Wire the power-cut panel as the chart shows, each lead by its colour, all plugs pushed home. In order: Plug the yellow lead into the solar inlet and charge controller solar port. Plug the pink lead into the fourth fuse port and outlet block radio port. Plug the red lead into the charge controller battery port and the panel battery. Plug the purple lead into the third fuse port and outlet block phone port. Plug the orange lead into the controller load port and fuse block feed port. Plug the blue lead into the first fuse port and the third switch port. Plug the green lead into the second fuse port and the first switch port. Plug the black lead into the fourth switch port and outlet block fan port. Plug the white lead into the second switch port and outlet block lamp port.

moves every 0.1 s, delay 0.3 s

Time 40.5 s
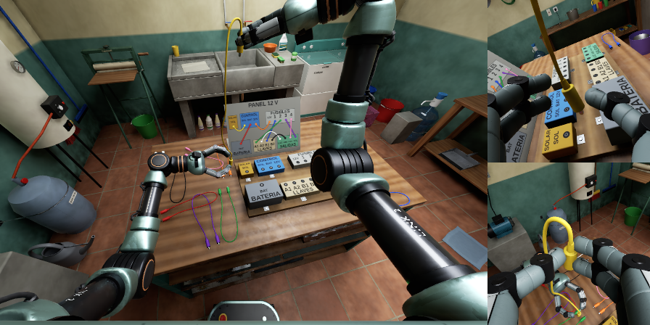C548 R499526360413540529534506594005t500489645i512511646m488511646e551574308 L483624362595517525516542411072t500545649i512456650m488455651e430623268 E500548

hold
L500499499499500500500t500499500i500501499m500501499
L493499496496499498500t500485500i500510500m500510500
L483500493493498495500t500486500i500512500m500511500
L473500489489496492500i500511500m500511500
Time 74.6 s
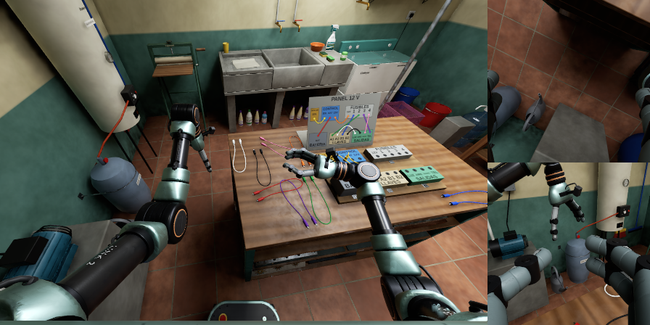C548 R538614352405503532532500595032t500475645i512524647m488524647e589622252 L454635379501598520551517415126t500575645i512426647m488426646e449604293 E500548

B503544427
B503547421
B504547420
B504548417
B504550414
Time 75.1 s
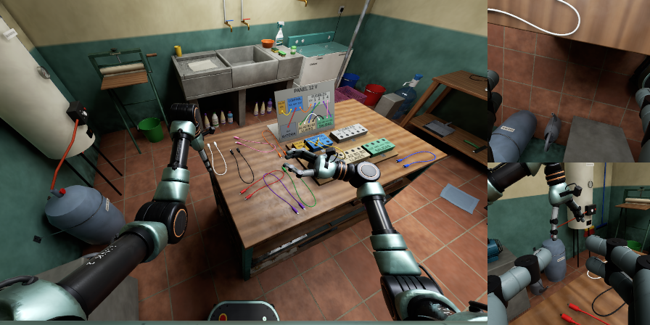C548 R538614352405504532532500595032t500475645i512524647m488524647e589622252 L454635379501598520551517415126t500575645i512426647m488426646e449604294 E500548

B504551414
B504551415
B504550415
B504551413
B504549416
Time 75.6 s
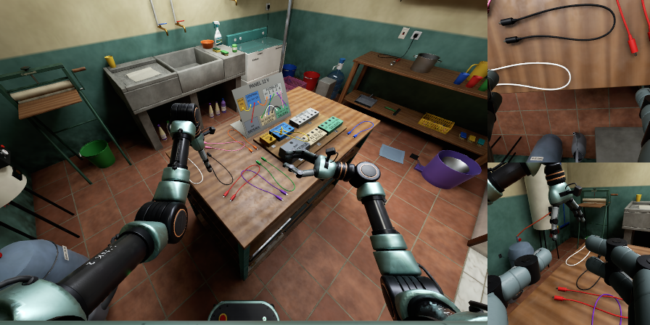C548 R538614352405504532532500595032t500475645i512524647m488524647e590622254 L454635379501598520551517415126t500575645i512426647m488426646e449604292 E500548

B504548419
B504547419
B503545423
B503544426
B503541431
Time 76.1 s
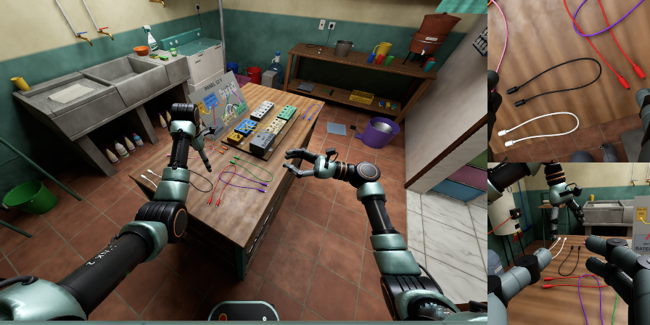C548 R538614352405504532532500595032t500475645i512524647m488524647e589622252 L454635379501598520551517415126t500575645i512426647m488426646e449604294 E500548

B503539433
B502536438
B501533444
B501530449
B501527455
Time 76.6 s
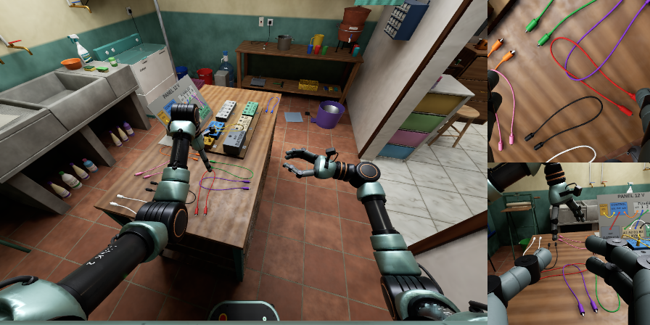C548 R538614352405504532532500595032t500475645i512524647m488524647e589622252 L454635379501598520551516415126t500575645i512426647m488426646e449604293 E500548

B501522463
B501519468
B500515474
B500511481
B500507488
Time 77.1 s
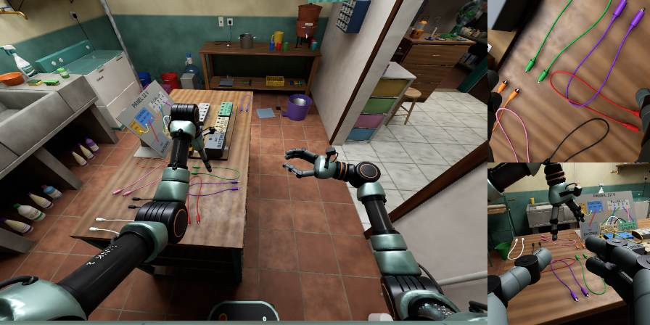C548 R538613352405504532532500595032t500475645i512524647m488524647e590622254 L454635379501598520551517415126t500575645i512426647m488426646e449604292 E500548

hold
hold
hold
B501503501
B502511505
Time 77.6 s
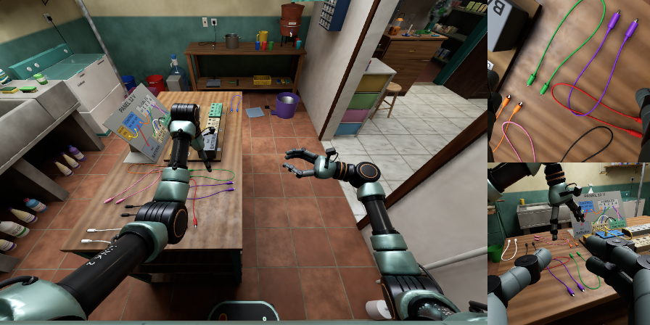C548 R538613352405504532532500595032t500475645i512524647m488524647e590622254 L454635379501598520551517415126t500575645i512426647m488426646e449604292 E500548

B504522511
B506534518
B509545523
B510555527
B511560530
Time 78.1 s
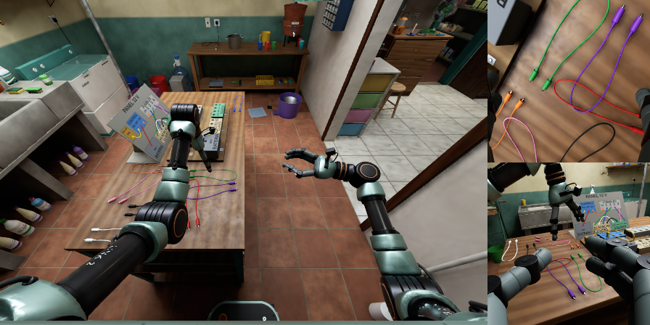C548 R537614352405503532532500595032t500475645i512524647m488524647e587622254 L453635379500598520551517415126t500575645i512426647m488426646e446604293 E500548

B511563533
B511565534
B511565533
B511562532
B510557530
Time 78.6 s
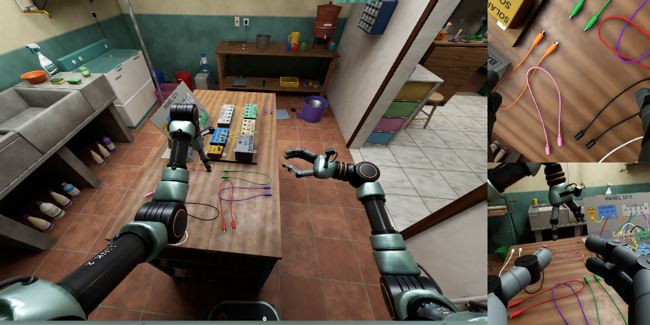C548 R538614352405504532532500595032t500475645i512524647m488524647e586622255 L454635379501598520551516415126t500575645i512426647m488426646e445604292 E500548

B509550526
B508541521
B506530516
B503518510
hold
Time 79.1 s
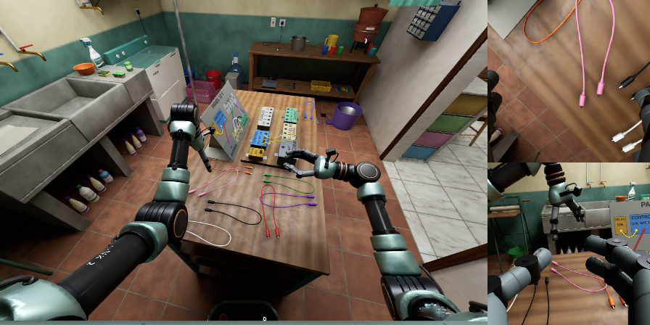C548 R539614352405504532532500595032t500475645i512524647m488524647e592622253 L455635379502598520551516415126t500575645i512426647m488426646e451604291 E500548

hold
hold
hold
hold
hold
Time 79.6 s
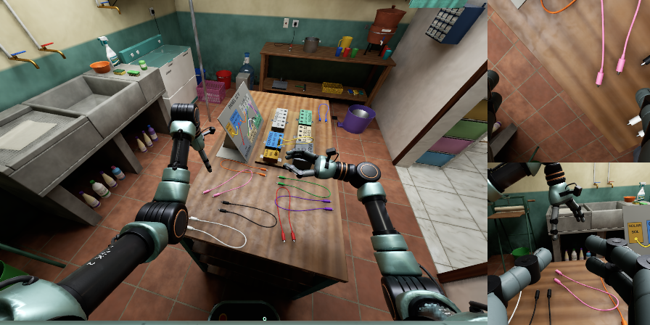C548 R539613352405504532532500595032t500475645i512524647m488524647e591622254 L455635379501598520551516415126t500575645i512426647m488426646e450604292 E500548

hold
hold
hold
hold
L499501498t500499500i500501500m500502500
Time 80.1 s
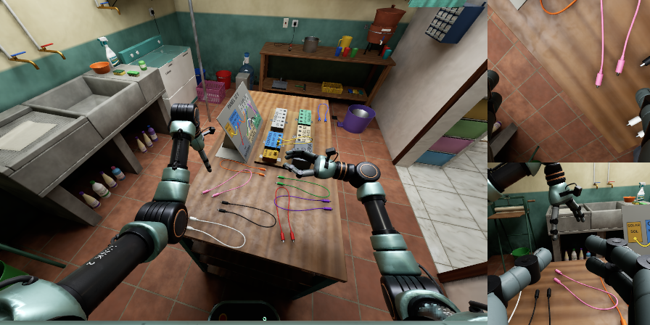C548 R538614352405504532532500595032t500475645i512524647m488524647e591622254 L454635379501598520551516415126t500575645i512426647m488426646e449604292 E500548

L498512493497501500500t500491500i500509500m500510500
L497526486494502501500t500488500i500512500m500513500
L497540480491504501500t500489500i500512500m500512500
L497548477490504501500t500491500i500511500m500511500
L497553477491504501500t500493500i500511500m500512500
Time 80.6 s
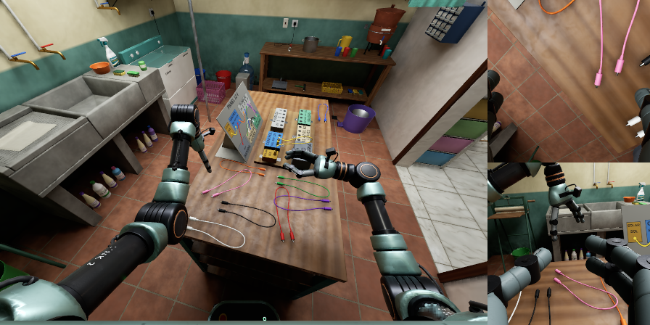C548 R538614352405504532532500595032t500475645i512524647m488524647e590622254 L454637378501598518550515415126t500573646i512429647m488429647e449605292 E500548

L497552480493503500500t500494500i500511500m500512500
L497542486495502500500t500494500i500511500m500512500
L498530491t500494500i500511497m500512495
L499514496t500493499i500512492m500512490
Lt500492499i500512487m500513484
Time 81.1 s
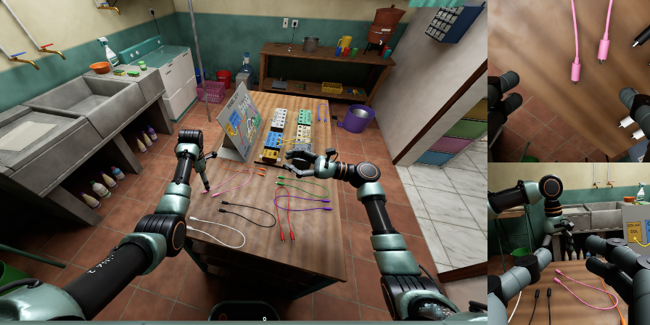C548 R538614352405504532532500595032t500475645i512524647m488524647e590622254 L453662367500600502544502410093t500558646i512447647m488448647e448610286 E500548

L500499499t500491497i500512486m500511488
Lt500491494i500511491m500511493
Lt500490491i500509496m500504498
Lt500488487i500503498m500505499
Lt500488489i500503499
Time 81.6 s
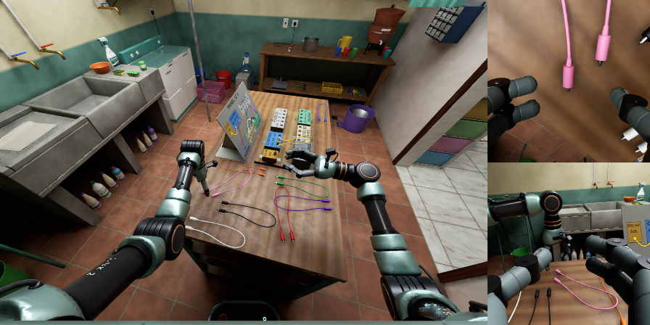C548 R538614352405504532532500595032t500475645i512524647m488524647e590622254 L453671365500600500544500410063t500547645i512466635m488468633e447612285 E500548

L499501499t500491493m500502500
L498512499t500493497
L497524498t500504504i500502499m500503499
L497526498t500506503i500503500m500503500
L498522499t500496499i500505500m500504500
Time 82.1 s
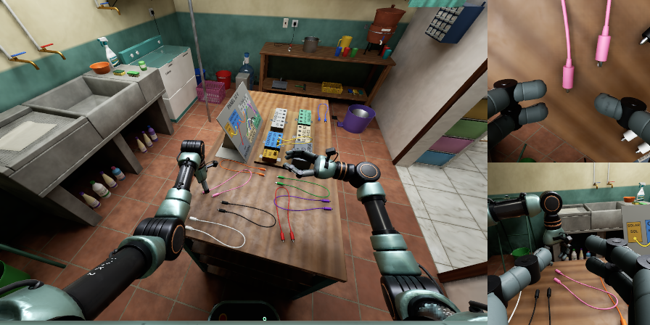C548 R538614352405504532532500595032t500475645i512524647m488524647e590622254 L453671365500600500544500410039t500530630i512474630m488475630e447612285 E500548

L499516499t500492496i500502500m500502500
L500511498t500486494i500505498m500505498
L500508498t500499499i500501500m500501500
L500505499t500501500
Lt500498499i500504499m500504499
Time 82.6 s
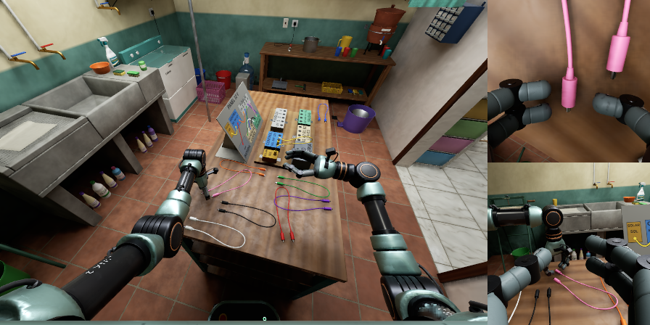C548 R538614352405504532532500595032t500475645i512524647m488524647e590622254 L452683365500600500544500410032t500527630i512478630m488478630e446611286 E500548

L499500499t500498501i500500501m500499501
Lt500497500i500502500m500502500
Lt500498501i500501501m500502501
Lt500496501i500504501m500504501
Lt500496501i500504501m500504501
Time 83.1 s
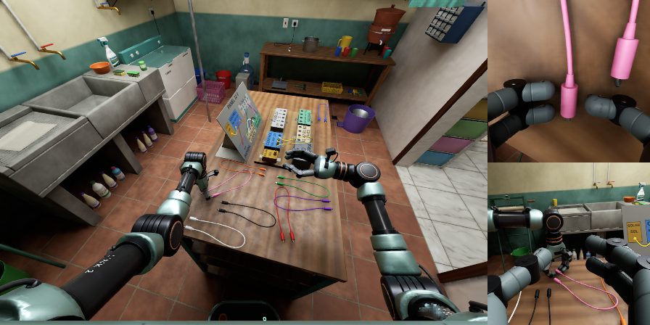C548 R538614352405504532532500595032t500475645i512524647m488524647e590622254 L452686365500600500544500410024t500521628i512481630m488481630e446610287 E500548

Lt500496500i500504500m500505500
Lt500496500i500505500m500505500
Li500505500m500505500
Lt500497500i500505500m500505500
Lt500499499i500501499m500501499
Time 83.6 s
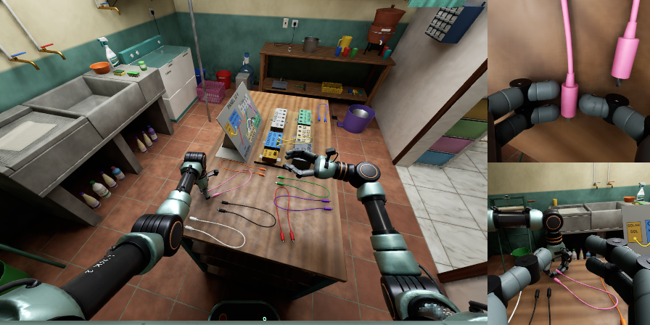C548 R538614352405504532532500595032t500475645i512524647m488524647e590622254 L452686365500600500544500410015t500517629i512485630m488486631e446610287 E500548

Lt500494496i500505497m500505497
Lt500489492i500508494m500509494
Lt500488492i500510494m500510494
Lt500487493i500511495m500511495
Lt500488494
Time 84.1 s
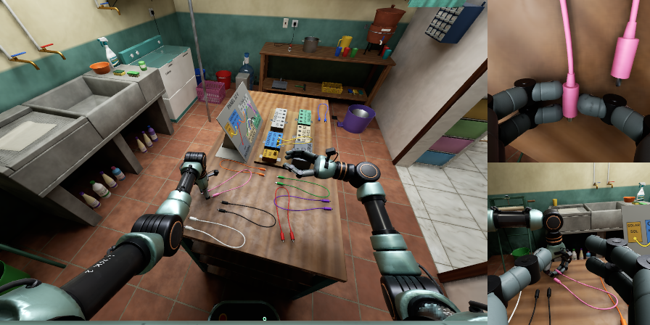C548 R538614352405504532532500595032t500475645i512524647m488524647e590622254 L452686365500600500544500410010t500515629i512488630m488489630e446610287 E500548

hold
hold
hold
R500502500 L507487506500501499500
R501506501 L515474514500502498500
R502510503 L524461521501505496500
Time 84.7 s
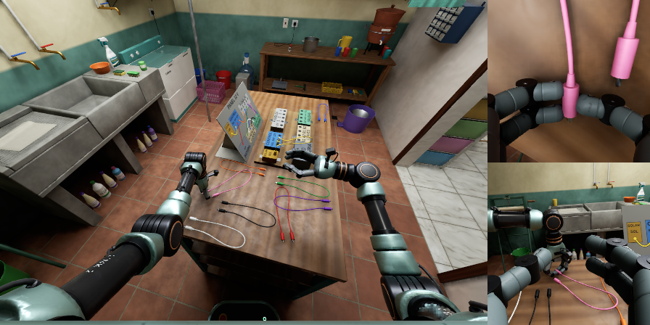C548 R538614352405504532532500595032t500475645i512524647m488524647e590622254 L452686365500600500544500410008t500514628i512489630m488489630e446610287 E500548

R502512503 L529455523501510494500
R502513503500501499500 L532451523503517491500
R502512503 L532451520504522489500
R501513502 L531452518506527487500
R501513502 L531454517509530486500
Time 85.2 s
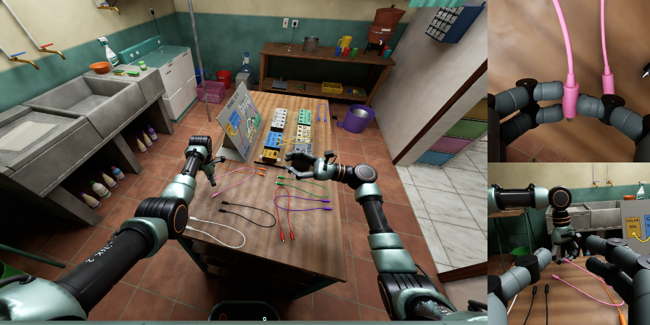C548 R539618353405504532532500595032t500475645i512524647m488524647e589622255 L463669374507600501533499406008t500514628i512489630m488489630e449602294 E500548

R501513502 L528459513511531485500
R501513501 L526461511513532485500
R501514501 L522464509514530486500
R500514501 L521464509517530486500
R500513500 L518467507518529487500
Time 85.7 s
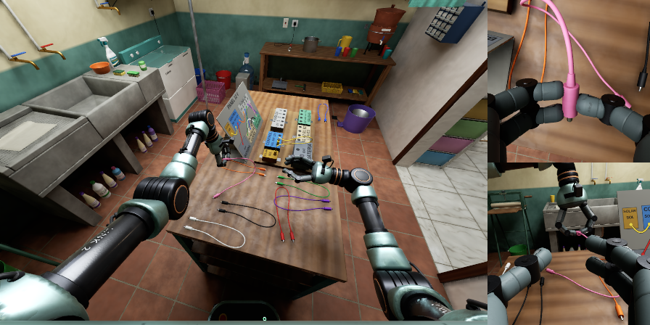C548 R540627355406504533533500595032t500475645i512524647m488524647e587622257 L482644384535593506477514404008t500514628i512489630m488489630e451590302 E500548

R500513500 L516467506519528487500
R500514500 L515466505521527487500
R499514499 L513466505524526488500
R499513499 L511467504525524488500
R499513498 L510466503526523488500
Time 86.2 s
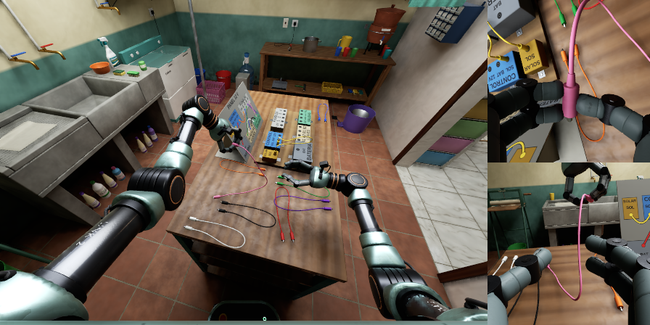C548 R541635356406504533533500595032t500475645i512524647m488524647e585622258 L493626389560579510441552438008t500514628i512489630m488489630e449585304 E500548

R499514498 L508466503527521489500
R498514498 L506466503528520489500
R498513498 L505465502529519489500
R498513497 L504465502531518489500
R497513496 L502465501532516490500
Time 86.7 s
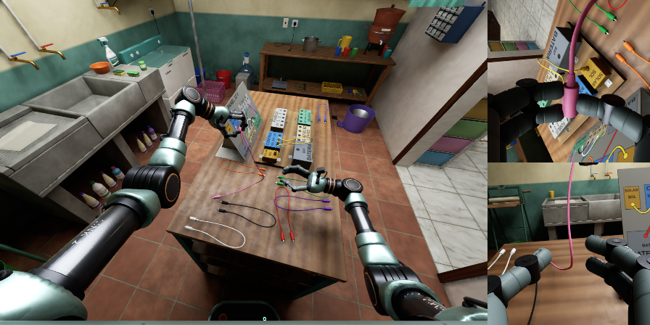C548 R541643356406504533533500594032t500475645i512524647m488524647e583623260 L499608392580558514441581497008t500514629i512489630m488489630e446584305 E500548

R497513496 L499465500532513490500
R497513496 L498465499533512490500
R497513496500499500500 L496466499533510490500
R497513495 L494465499534508490500
R496512495 L493467499533507491500
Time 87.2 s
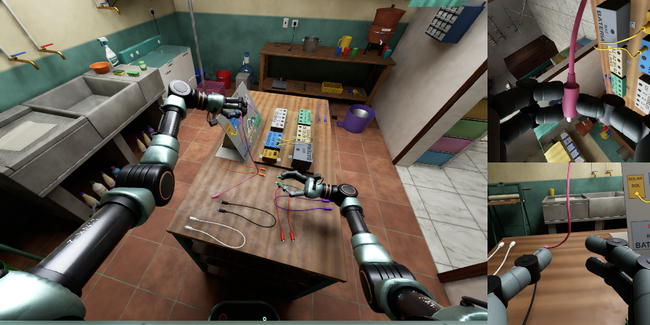C548 R540650355406504533533500595032t500475645i512524647m488524647e581623261 L500591394592536517461576553008t500514629i512489630m488489630e443584305 E500548

R497510495 L494472499528505493500
R498506497 L496478498519503495500
R499503498 L498478497510502497500
L499475498i500510494m500511493
L500474498
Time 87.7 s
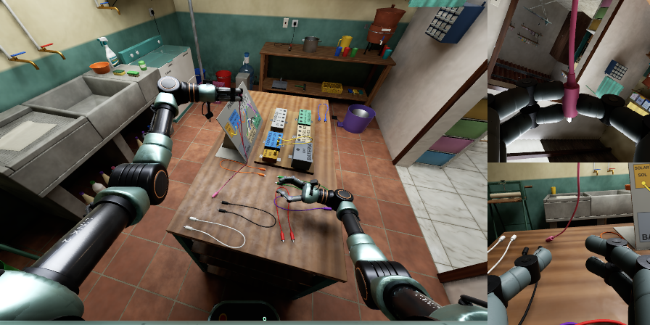C548 R539656353405504532532500595032t500475645i512524647m488524647e579623262 L498574394598511517480539590008t500514629i512489630m488489630e440583306 E500548

L500476498
L500477498
L500478498
L499478498
L499478498
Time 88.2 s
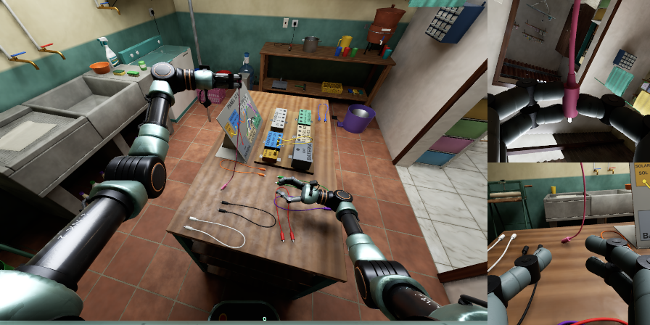C548 R538657353405504532532500595032t500475645i512524647m488524647e579623262 L497562394598509516481534592008t500514629i512489630m488490630e439579307 E500548

L499478498
L500479496
L503484489
L506487482
L507490479
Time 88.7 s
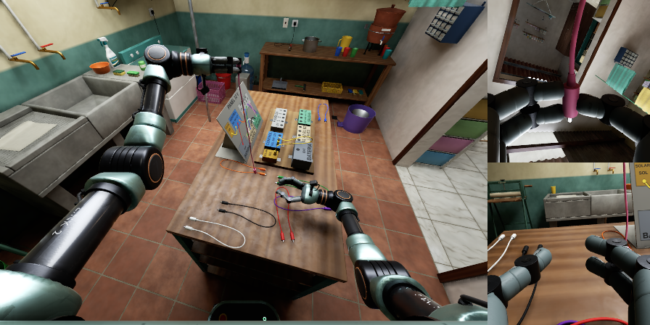C548 R538657353405504532532500595032t500475645i512524647m488524647e579623262 L497550394598509517481535592008t500514629i512489630m488490630e439573309 E500548

L506491478
L506491478
L507491479
L507490479
L507491479
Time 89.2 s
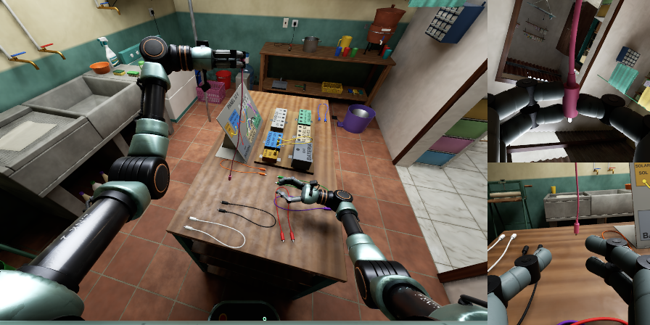C548 R538657353405504532532500595032t500475645i512524647m488524647e579623262 L500545385598509517481534592008t500514629i512489630m488490630e441580307 E500548

L507491479
L507490479
L507490478
L507491478
L506491479
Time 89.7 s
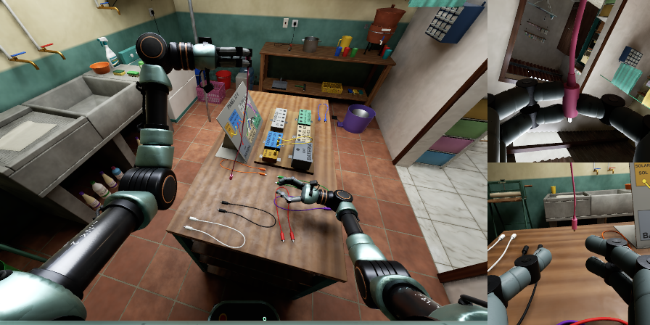C548 R538657353405504532532500595032t500475645i512524647m488524647e579623262 L504541375598509517481534592008t500514629i512489630m488490630e444586304 E500548

L506491481
L503494488
L501497494
hold
hold
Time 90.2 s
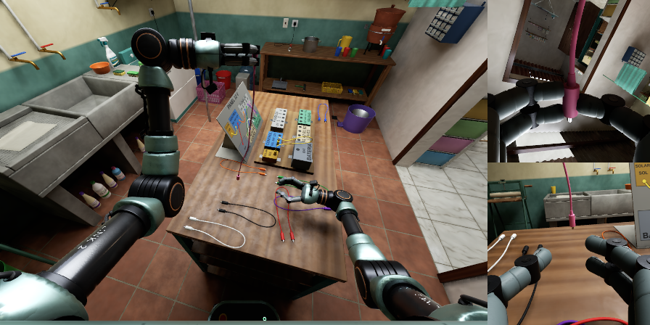C548 R538657353405504532532500595032t500475645i512524647m488524647e579623263 L508536365598509517481534592008t500514629i512489630m488490630e448590302 E500548

hold
hold
hold
hold
hold
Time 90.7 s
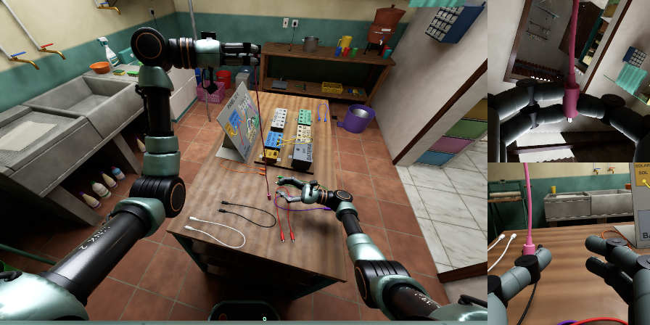C548 R538657353405504532532500595032t500475645i512524647m488524647e579623263 L508536365598509516481535592008t500514629i512489630m488490630e449590302 E500548

hold
hold
hold
hold
hold
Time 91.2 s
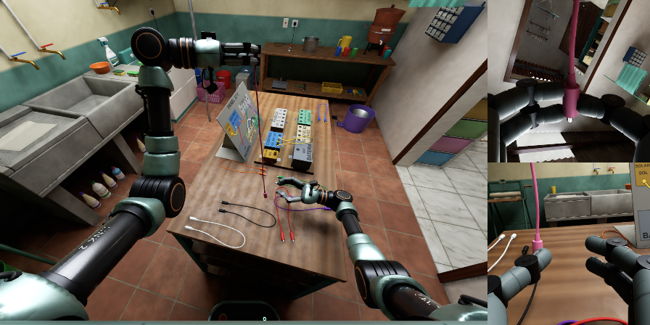C548 R538657353405504532532500595032t500475645i512524647m488524647e579623263 L508536365598509516481535592008t500514629i512489630m488490630e449590302 E500548

hold
hold
hold
hold
hold
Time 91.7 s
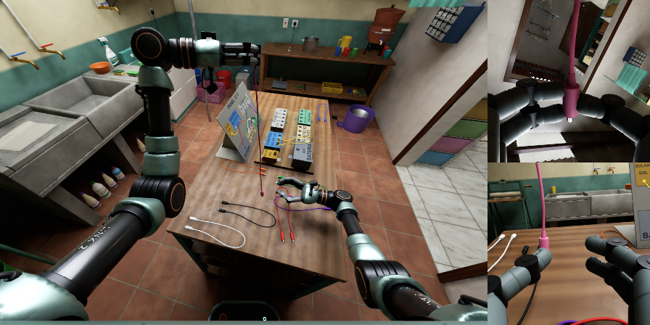C548 R538657353405504532532500595032t500475645i512524647m488524647e579623263 L508536365598509516481534592008t500514629i512489630m488490630e449590302 E500548

hold
hold
hold
hold
hold
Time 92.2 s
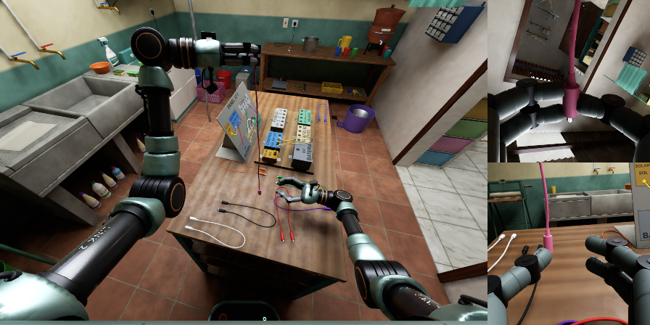C548 R538657353405504532532500595032t500475645i512524647m488524647e579623263 L508536365598509516481534592008t500514629i512489630m488490630e449590302 E500548

hold
hold
hold
hold
hold
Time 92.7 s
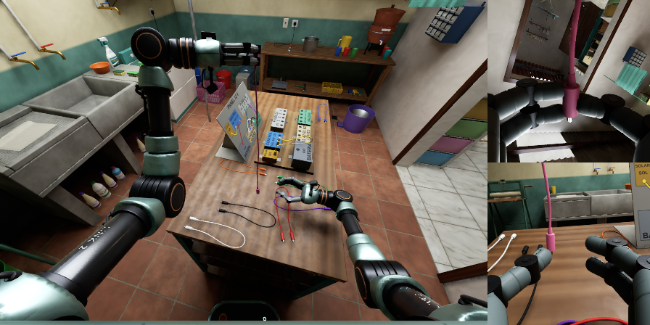C548 R538657353405504532532500595032t500475645i512524647m488524647e579623263 L508536365598509516481534592008t500514629i512489630m488490630e449590302 E500548

hold
hold
hold
hold
hold
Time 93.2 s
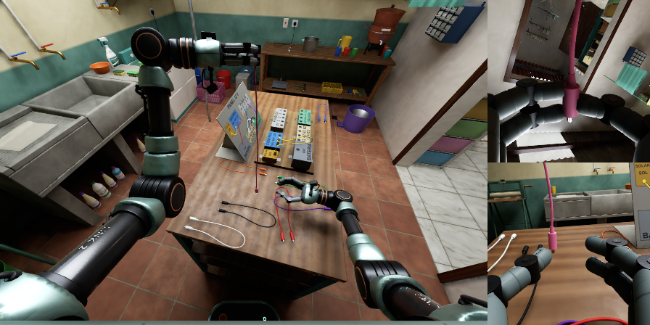C548 R538657353405504532532500595032t500475645i512524647m488524647e579623263 L508536365598509516481534592008t500514629i512489630m488490630e449590302 E500548

hold
hold
hold
hold
hold
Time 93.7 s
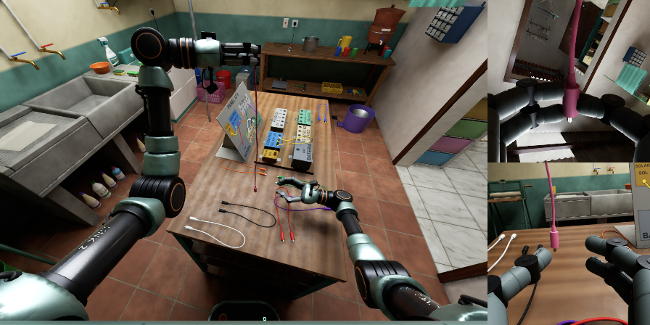C548 R538657353405504532532500595032t500475645i512524647m488524647e579623263 L508536365598509516481534592008t500514629i512489630m488490630e449590302 E500548

hold
hold
hold
hold
hold
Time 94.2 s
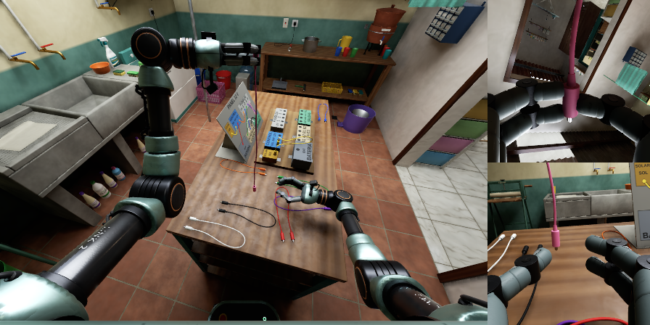C548 R538657353405504532532500595032t500475645i512524647m488524647e579623263 L508536365598509516481534592008t500514629i512489630m488490630e449590302 E500548

hold
hold
hold
hold
hold
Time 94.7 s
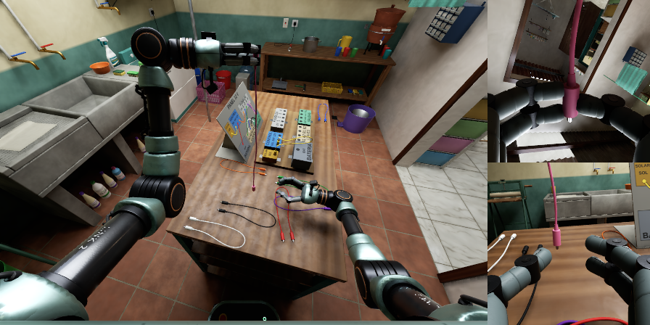C548 R538657353405504532532500595032t500475645i512524647m488524647e579623263 L508536365598509516481534592008t500514629i512489630m488490630e449590302 E500548

hold
hold
hold
hold
hold
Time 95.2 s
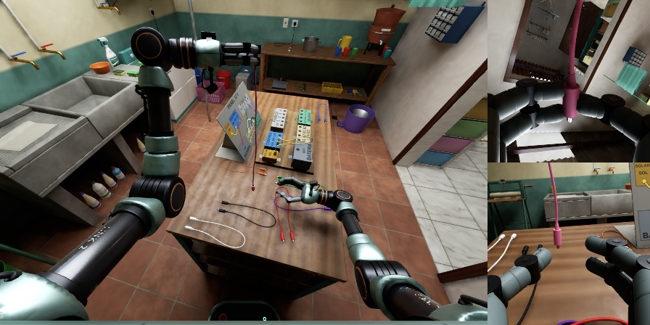C548 R538657353405504532532500595032t500475645i512524647m488524647e579623263 L508536365598509516481534592008t500514629i512489630m488490630e449590302 E500548

R486498497497497494500
R472498496494495487500
R459497499492497481500
R454497505491501478500
R461498507494503483500
